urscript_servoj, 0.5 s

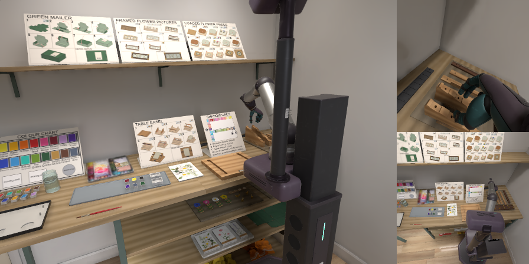R joints 20 56 1 51 -40 53 95, 715 -331 176, 26 -1 -97, -1 -100 0, 35, tips 15 22 124, 24 72 125, 6 72 125, -10 40 66, -21 39 60. Torso joints 689. Base. Camera -626 702 580, 89 -37 -27, -40 -92 -4
servoj([0.3571, 0.9815, 0.0109, 0.8956, -0.6966, 0.9164, 1.6555])
rq_move(162)
set_thumb([0.015, 0.022, 0.124])
set_index([0.024, 0.072, 0.125])
set_middle([0.006, 0.072, 0.125])
set_ring([-0.010, 0.040, 0.066])
set_little([-0.021, 0.039, 0.060])
set_torso([0.689])
set_base([0.000, 0.000, 0.0000])

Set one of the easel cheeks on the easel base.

servoj([0.3298, 1.0179, -0.0119, 0.9304, -0.7111, 0.8605, 1.7097])
rq_move(161)
set_middle([0.006, 0.071, 0.125])
set_base([0.000, 0.000, 0.0001])
